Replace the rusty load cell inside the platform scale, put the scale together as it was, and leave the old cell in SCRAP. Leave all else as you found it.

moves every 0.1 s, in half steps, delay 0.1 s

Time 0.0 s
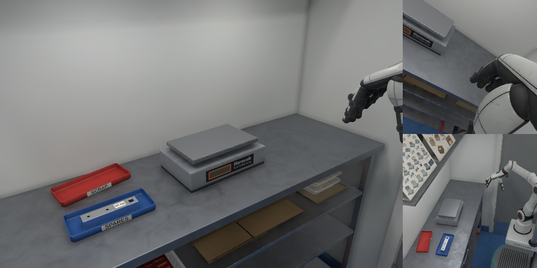C524 R612577434500600499457500590136t521485675i530648677m506649678r482650673l460647646e594513311

hold
B504503500
B514512500
B526522500
B536530500
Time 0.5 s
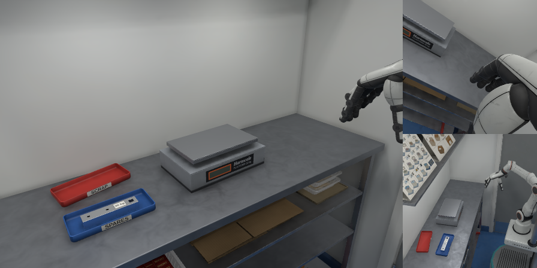C524 R608577436499600500457500590136t521484675i530648677m506649678r482650673l460647646e591513312

B539532501
B536529501
B527523500
B514512500
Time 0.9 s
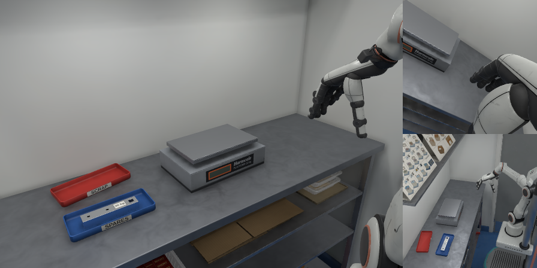C524 R588577445500600499457501590136t521484675i530648677m506649678r482650673l460647646e573513320

hold
hold
hold
hold
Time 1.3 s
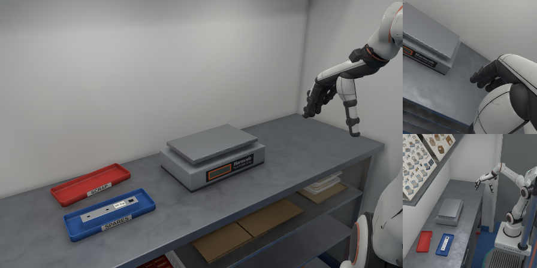C524 R587577446500600499457501590136t521484675i530648677m506649678r482650673l460647646e569513322

hold
Rt500498500i500503499m500501500
Rt500488495i500514493m500508495r500504498l500501499
Rt497477487i500526483m500515489r500515491l499508495
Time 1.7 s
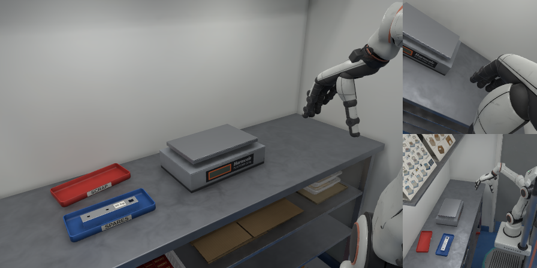C524 R586577446500600499457500590136t521483675i530651676m506650678r482650673l460647646e569513322

Rt499470481i500530476m500525481r500528481l497520485
Rt498476480i500522478m500524480r500526479l497525479
Rt502486486i500512485m500515486r500522480l497522479
Rm500511490r500510488l499512486
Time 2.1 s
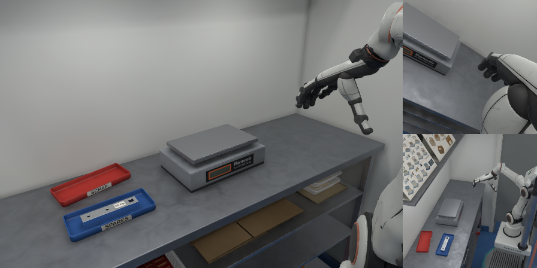C524 R586577446500600499457500590136t519450653i530682652m506678656r482679652l458668630e569513322

Rm500506494
Ri500499500m500501499r500498501
R486502506t500506504i500494507m500492509r500492509l502493507
R462506516500498500500t500510509i500489512m500488512r500488512l502493507
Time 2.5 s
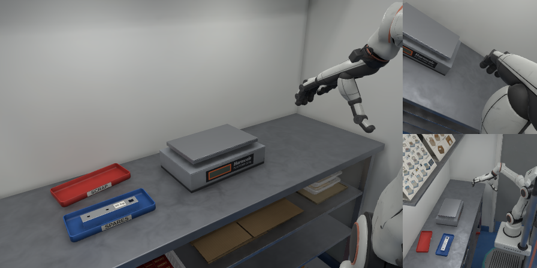C524 R586577446500600500457500590136t521448649i530684648m505683650r482685645l458673623e569513322

R435512523500496500500t500512511i500489512m500488512r500487512l501495505
R415516531500496500500t500511509i500494505m500494505r500494505
R405518535501494501500t500505504i500494505m500496503r500496504
R401520537
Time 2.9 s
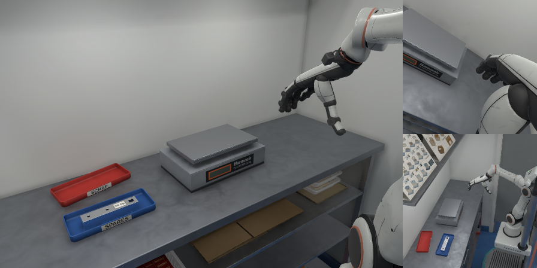C524 R571580452501600498454502589136t521461661i530672660m505671663r482672657l460663634e573513323

R400518538503496503500
R401518537503494503500t500501501
R401518537503494503500t500499500i500499500
R402518535503494503500t500506503i500494502m500497501
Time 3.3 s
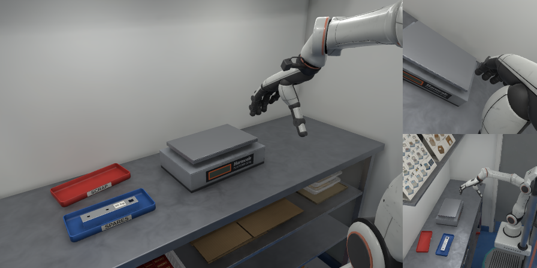C524 R550584460501600498451502587136t522463663i530669663m506669664r482670659l460663634e579511331

R401518537503494503500t500499499i500501500m500500501
R404518537503496503500t500504502i500498501m500498501
R402518535503496503500t500498499i500503499m500502500
R402518535503494503500
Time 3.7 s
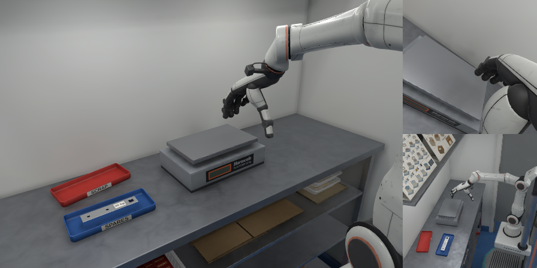C524 R528588468501600499448502585136t521465664i530666664m506668665r482670659l460663634e579509343

R402518535
R404518537503496503500
R418514531503496503500
R434512524501496504500
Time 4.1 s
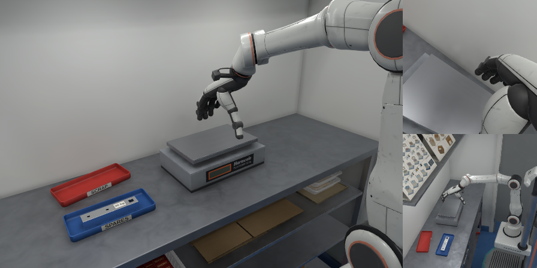C524 R507593476502600499445502583136t521464663i530668664m506670665r482670659l460663634e574510357

R460506514
hold
hold
R504498499501500501500
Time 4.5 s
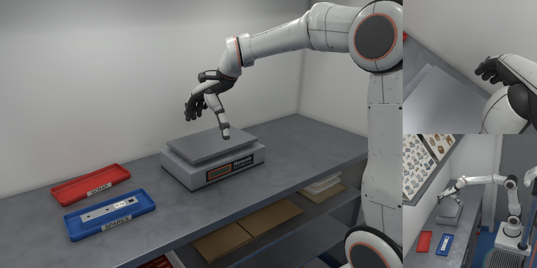C524 R500594478501600499444501583136t521464663i530668664m506670665r482670659l460663634e570511364

hold
R506510503501498501500
R513530504
R513544504501498501500
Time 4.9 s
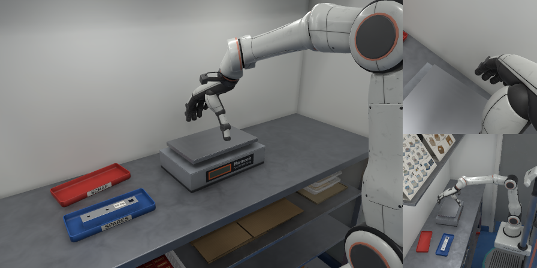C524 R500595479500600500443500582136t521464663i530668664m506670665r482670659l460663634e570511364

R507546501
R503542500
R501536499
R501524499
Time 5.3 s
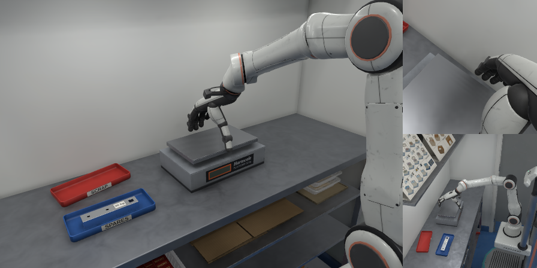C524 R502606479499600500442499582136t521464663i530668664m506670665r482670659l460663634e569512366

hold
hold
Rt500501500i500499501m500498501r500499501l500499501
Rt500506503i500494505m500493505r500493505l500492506
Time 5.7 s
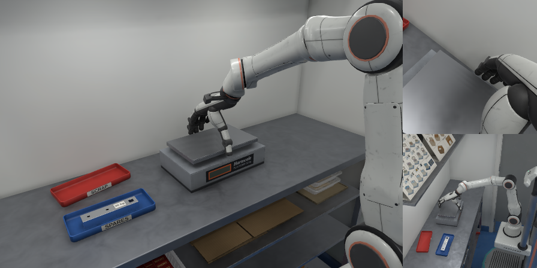C524 R502608479499600500442499582136t521464663i530668664m506670665r482670659l460663634e569512366

Rt500512507i500488509m500487509r500488509l500487510
Rt500511507i500487509m500487509r500487509l500489508
Ri500488507m500489507r500489507l499496503
Rt500502501i500495501m500500499r500498500l499501499
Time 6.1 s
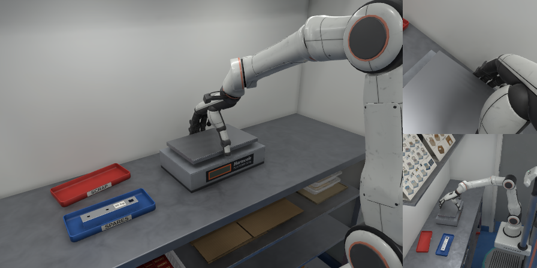C524 R502608480499600501442499582136t521472669i530660671m506658674r482658669l461650644e569512366

Rt500509501i500492501m500499497r500497501
Rt500521505i500488503m500497498
Rt500521505i500486504m500494500r500498501
Rt499522505i499481507m500489504r500495501l499503498
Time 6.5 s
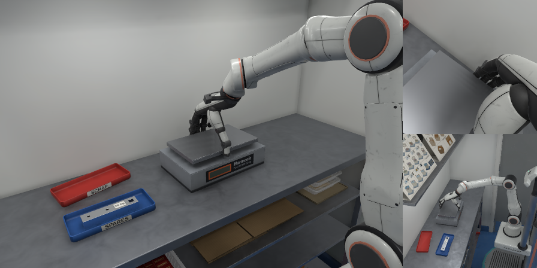C524 R502608479499600501442499582136t523476669i530659671m505658672r482658669l461647646e569512366

Ri499479508m500488504l499501500
Rt496519504i500477508r501494502
Rm501487503
hold
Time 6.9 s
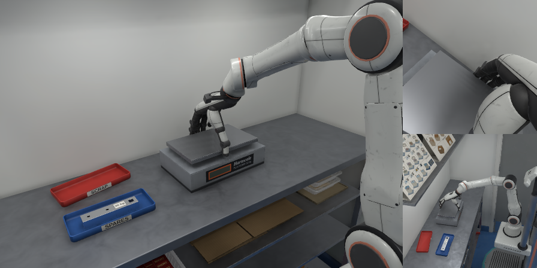C524 R502608479499600501442499582136t524477670i529661671m505659673r482658668l460647646e569512366

R501492499
R501478499
R501466499t495520504i500478507
R501460499
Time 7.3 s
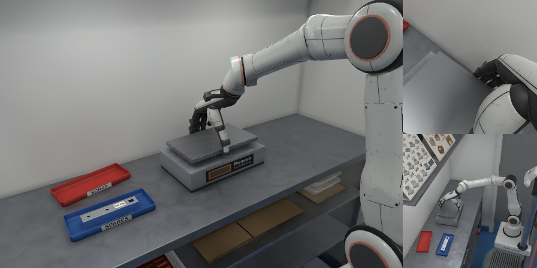C524 R502606479499600500442499582136t523476670i530660671m506658674r482658669l460647646e569512366

R518464501
R541470507
R569480513
R593490517500502500500
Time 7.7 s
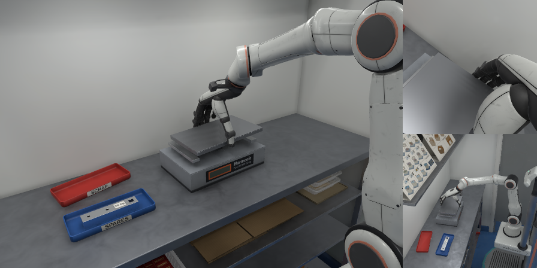C524 R506600480499600501442499582136t522476670i530659672m506658674r483658669l460647646e571511364

R602496520
R605500520
R603500518500502497500
R605500520
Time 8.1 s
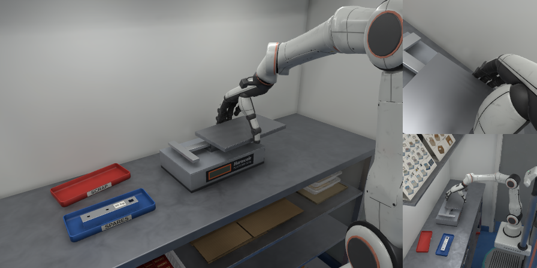C524 R529600485499600500443499582136t522476670i530659672m506658674r483658669l460647646e575511362

R602500520501502499500
R602500520
R603500518500502497500
R605500520
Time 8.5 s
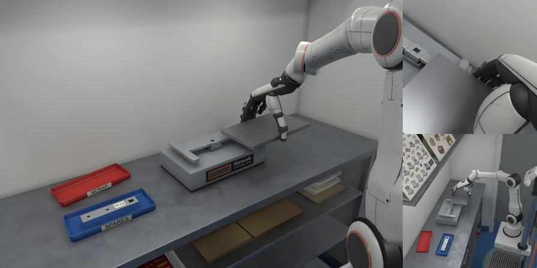C524 R552600490499600501444498583136t522476670i530659672m506658674r483658669l460647646e578511364

R603502518
R602502520500502497500
R589510515
R571516511500502500500
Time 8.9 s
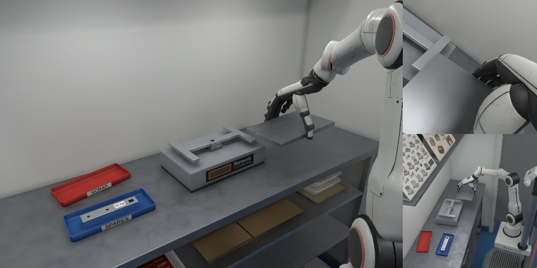C524 R572601494499600501444499583136t522476670i530659672m506658674r483658669l460647646e581512369

R554524508
R541530507500502497500
R530540504
R521546501i499478507m501489502r500493502
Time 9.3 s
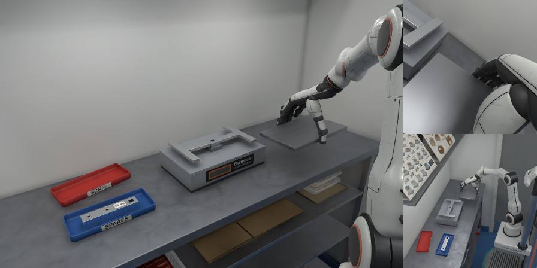C524 R584607496499600500445499584136t522476670i530659672m506658674r483658669l460648646e585514374

R510550501
R504558499
R500560497
R500556497
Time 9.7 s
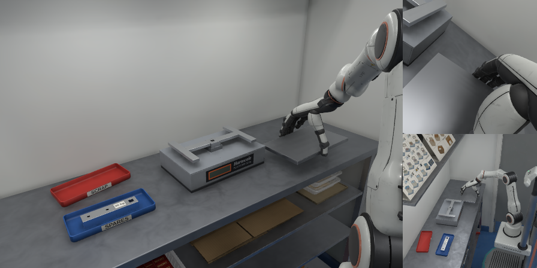C524 R588621497500600500445500584136t522476670i530659672m506658674r483658669l460648646e587516379

R500536497t496520504r501493502
R500514497
hold
hold
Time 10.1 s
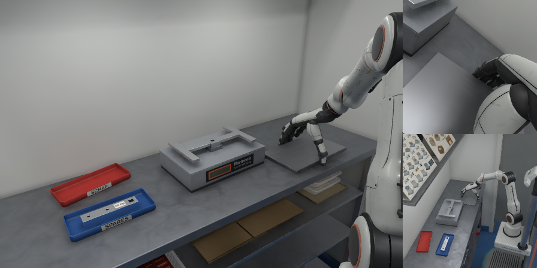C524 R588628497500600500445499584136t522476670i530659672m506658674r483658669l460648646e588517382

hold
hold
hold
R500494497
hold
R500494497
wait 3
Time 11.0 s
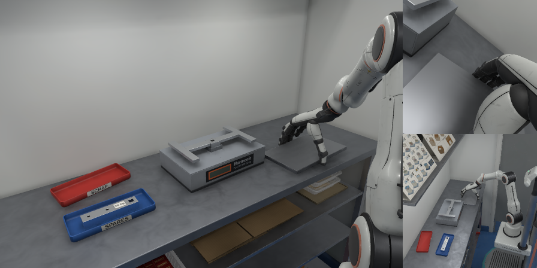C524 R588628497500600500445500584136t522476670i530659672m506658674r483658669l460648646e587517382

R501498499
R500500500501500501500
R500504500t496519503r500493502
R500506497
R500504497
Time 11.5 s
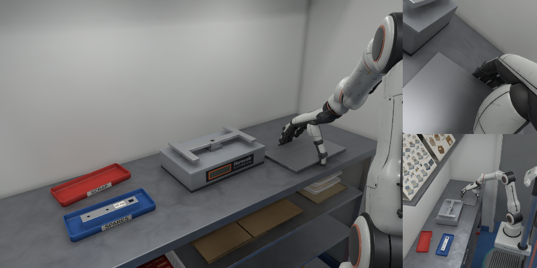C524 R588629497499600501445498584136t522476670i530659672m506658674r483658669l460648646e588517382

R500494497
hold
hold
hold
hold
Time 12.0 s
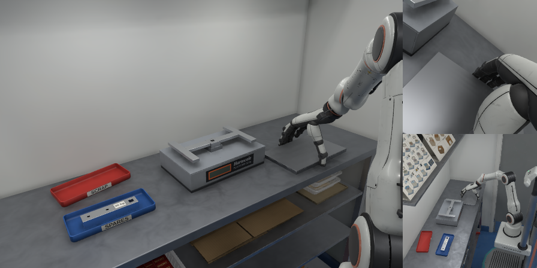C524 R588629497499600501445499584136t522476670i530660672m506659674r483658669l460647646e588517382

hold
R500498497t497511503i499488505m501494501r500496501
Rt500501500i500499500m500499500r500499500
Rt500499499i500500499m500501499r500501499l500501499
Rt500499499i500501499m500501499r500502499l500502499
Rt500498499i500502499m500502499r500502499l500503498
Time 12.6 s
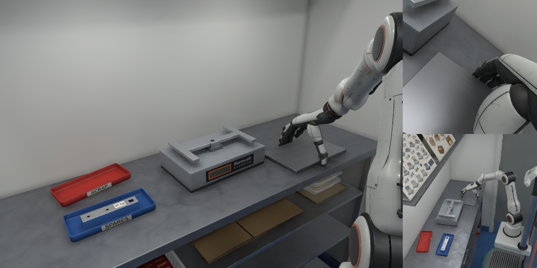C524 R588629497499600501445498584136t522475670i530661671m506660673r482659668l460648645e588517382

Rt498498498i500503498m500502498r500503498l500503498
Rt499493495i500507494m500507494r500508494l500511492
Rt501490495i500508493m500509492r500509492l501513491
Rt499493496i500505495m500506494
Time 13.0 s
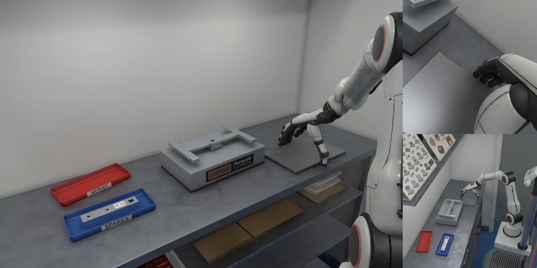C524 R588629497499600501445499584136t521471667i530664668m506663670r482664665l460651643e588517382

Rt500497498l500508493
hold
hold
Ri500499500
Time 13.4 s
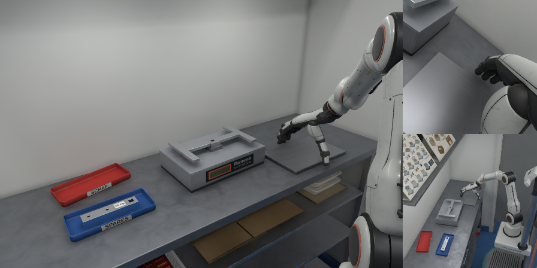C524 R588629497499600501445499584136t521464663i530669663m506669664r482670659l460665632e588517382

hold
R501490499
R501472499
R499460499
R499456499
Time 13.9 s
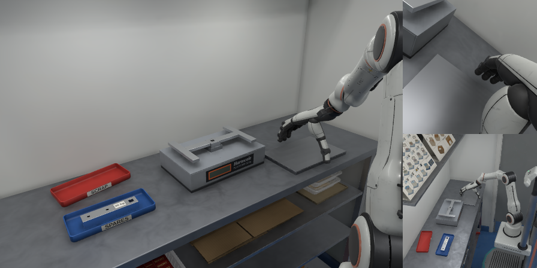C524 R588625497499600501445499584136t522464663i530668663m506669664r482670659l460666631e587517381

R499466499
hold
R500496497
R501500499
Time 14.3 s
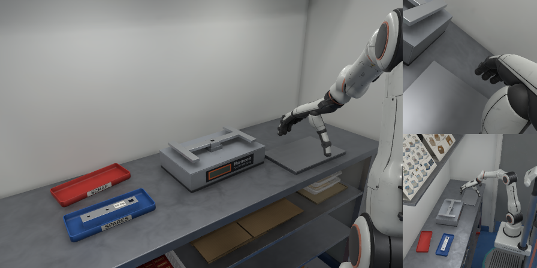C524 R588620497499600501445499584136t522464663i530668663m506669664r482670659l460666631e587515378

hold
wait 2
Rt500502501i500498503m500499501r500498501
Rt501507505i501492507m501495504r499473507l500494505
Rt500514509i503485511m502488509r500418494l503451520
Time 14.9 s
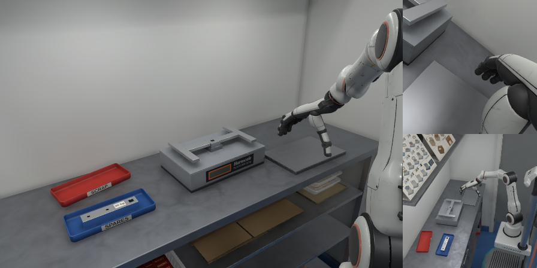C524 R588620497499600501445499584136t522464663i530668664m506669664r482670659l460666631e587516379

Rt501516510i503484510m502483511r502400459l508403500
Rt500514507i502485508m502485509r504426436l509403455
Ri501494503r503471450l507446439
Rt499503501r501494478l501489460
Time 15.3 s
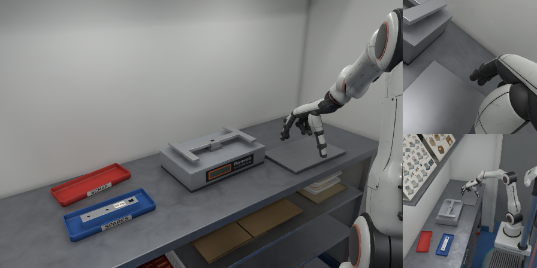C524 R588620497499600501445499584136t522481674i533651676m508652676r484563622l468567629e587516379

Rr501499494l501501485
Rr500500497l501500494
R499496499t500510501i500496501m500495500r500500494l501500496
R499490499t500512501i500490501m500490500r500500495
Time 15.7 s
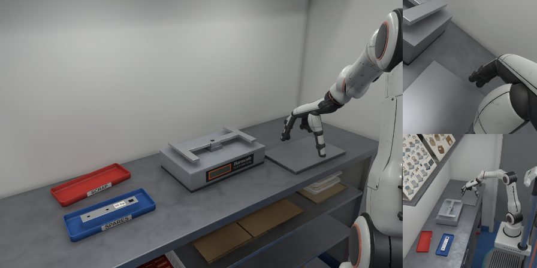C524 R588620497499600501445499584136t521484675i534649677m509649678r486557599l470555587e587516379

R494478497t500511501i500487501m500488500
R487460496t500511500i500489500m500488500
R467446493t500513500i500489500m500488500
R441440489t500512500i500489500m500488500
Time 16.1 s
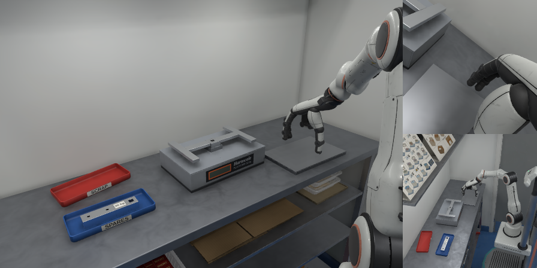C524 R586615496499600501445499584115t521499677i534634678m509635678r486557594l470555585e586515377

R414446485t500513500i500489500m500488500
R400458482t500512500i500489500m500488500
R395468480500498500500t500510500i500489500m500488500
R394472482t500510500i500489500m500488500
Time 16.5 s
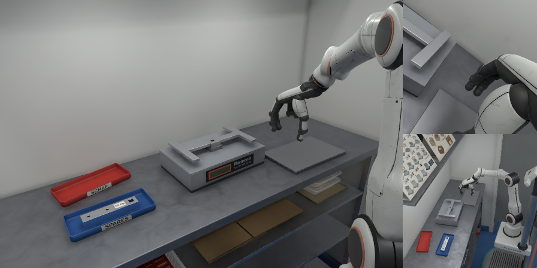C524 R572605494499600501446499584087t521513677i534622678m509622678r486557594l470555585e581512369

R394472482499498501500t500509500i500488500m500488500
R391472482t500509500i500488500m500490500
R395472480500498503500t500507500i500494500m500495500
R392472480t500502500i500496500m500497500
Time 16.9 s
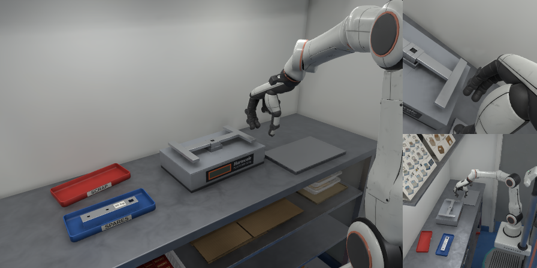C524 R546599490500600500445500583056t521527677i534605678m509604678r486557594l470555585e577511364

R394474482500498500500t500502500
R400476482t500504499i500496499m500497499r500500499l500500499
R408480485500498503500t500501500i500500499m500499500
R424490486i500501500
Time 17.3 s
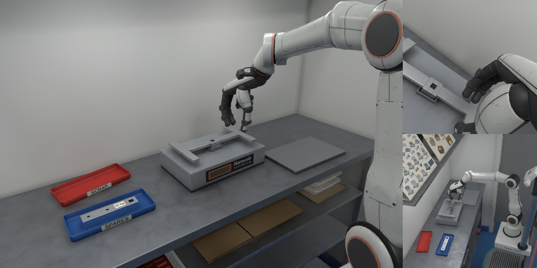C524 R523593486501600500444500583048t521531676i534600678m509601678r486557594l470555585e574511363

R442504490500498503500t500499501m500501501
R460520492
R476526493
R490516496
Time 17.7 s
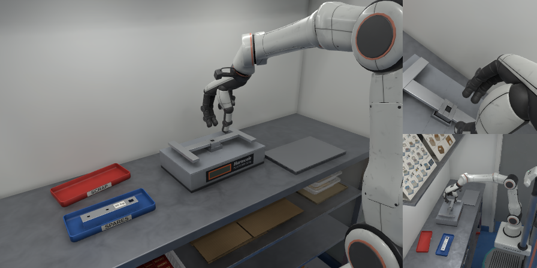C524 R510593484500600500443500582049t521531677i534601678m509601678r486557593l469555584e571511365

hold
hold
hold
hold
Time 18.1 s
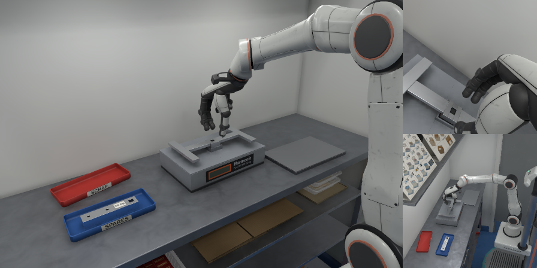C524 R508596483500600500443500582048t521531677i534601678m509601678r486557593l469555584e571511365

hold
R503500500
hold
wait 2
R490510490499502499500
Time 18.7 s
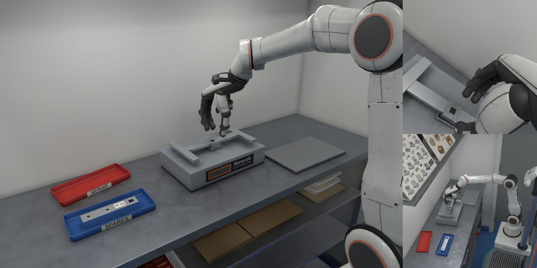C524 R508596484499600500443499582048t521531677i534601678m509601678r486557593l469555584e571511365

R479524482
R483540486500502497500
R494546494
R501530499
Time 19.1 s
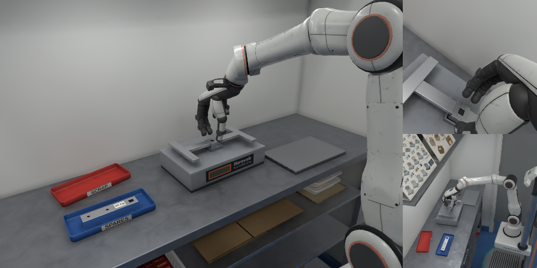C524 R505602481501600500444501583048t521531677i534601678m509601678r486557593l469555584e570512366

hold
hold
R501498499t500505500i500497500m500497500
Rt500510500i500491500m500491500
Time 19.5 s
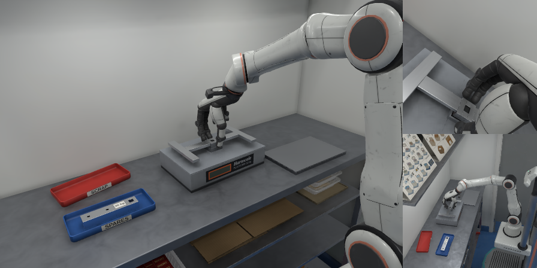C524 R505606481501600500444501583048t521531677i534601678m509601678r486557593l469555584e569512367

Rt500513500i500488500m500487500
Rt500504499i500498499m500498499
Rt501505498i499500499m500498498r500500498l501500499
Rt501510497i499496498m500494497r500501497l501501497
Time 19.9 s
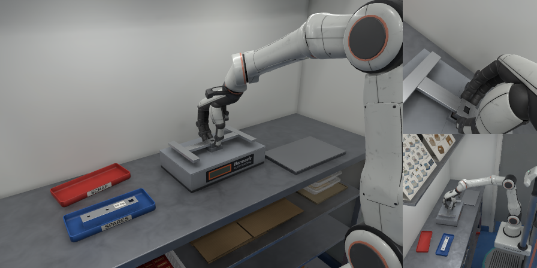C524 R505605482501600500444500583033t521540678i534593679m509595680r486557593l469555584e569512367

Rt501511498i499493499m500492498r500501496
Ri500492499m500491498r500501496l500501497
Rt501511498i499492499
Rt501512497m499491497r500501497l500500498
